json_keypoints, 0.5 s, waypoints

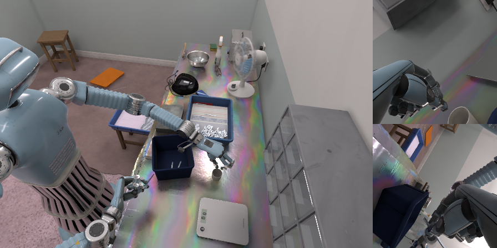R 476 -48 195, 83 50 -27, -54 84 -11, 0, tips 19 76 126, 19 94 127, 6 65 80, -10 65 57, -22 63 51. L 781 152 99, 25 -8 -97, -91 31 -26, 18, tips 26 -77 127, 25 -103 127, 7 -119 127, -9 -63 65, -21 -61 57. Camera 685 -384 953, -10 67 -74, 99 17 3
{"right": {"points": [376.6, -107.0, 227.2, 481.2, -55.9, 196.5, 470.5, -39.2, 194.3], "thumb": [19.0, 76.1, 126.1], "index": [19.2, 93.7, 127.5], "middle": [6.2, 64.6, 79.6], "ring": [-10.1, 64.5, 57.5], "little": [-21.7, 62.5, 50.9]}, "left": {"points": [752.0, 162.2, 214.9, 764.1, 158.1, 94.1, 798.7, 146.2, 103.9], "thumb": [25.6, -76.6, 127.4], "index": [24.6, -103.0, 127.2], "middle": [6.6, -119.0, 126.8], "ring": [-9.2, -63.1, 64.7], "little": [-20.7, -60.8, 57.0]}}

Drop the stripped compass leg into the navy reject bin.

{"right": {"points": [385.1, -56.6, 248.0, 486.5, -19.7, 194.7, 478.9, -1.3, 196.7], "thumb": [18.2, 84.1, 123.1], "index": [19.4, 84.6, 124.4], "middle": [7.5, 64.4, 75.9], "ring": [-10.5, 65.1, 57.4], "little": [-21.3, 61.6, 50.8]}, "left": {"points": [707.8, 212.6, 301.3, 725.5, 209.0, 181.2, 760.4, 200.3, 192.5], "thumb": [25.9, -76.6, 127.5], "index": [24.6, -103.1, 127.2], "middle": [6.5, -118.3, 126.7], "ring": [-9.4, -63.3, 64.5], "little": [-20.4, -60.6, 56.8]}}
